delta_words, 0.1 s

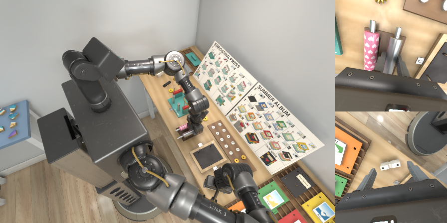R 197 947 155, 0 100 0, -96 0 28, 86. L 124 1000 498, -1 100 0, 44 0 -90, 29. Base. Camera 1027, -3 84 54, 100 4 0

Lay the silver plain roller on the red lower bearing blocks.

R right 0 L up 12 away 1 tipaway 0 close 29 B500500500
